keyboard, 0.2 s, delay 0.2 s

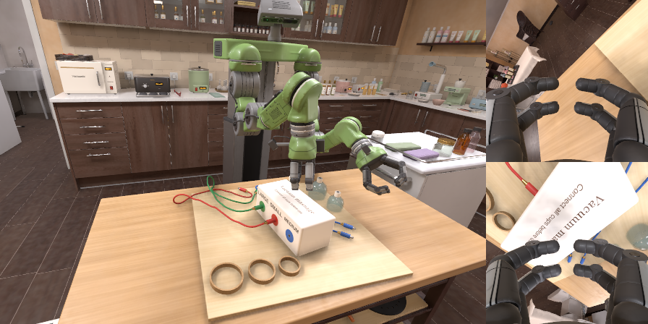R 184 331 584, 16 99 -5, 31 0 95, 16, tips 18 -16 130, 18 16 129, -18 16 129, -18 -16 129. L 465 348 621, 34 46 -82, -73 68 8, 20, tips 18 18 130, 18 -18 130, -18 -18 130, -18 18 130. Base. Camera 479, 2 41 91, 100 -5 0

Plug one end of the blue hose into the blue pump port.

R> d43 f10 s6 e6 j1 thumb 0 -7 5 index 0 11 6 middle 0 11 6 ring 0 -11 6
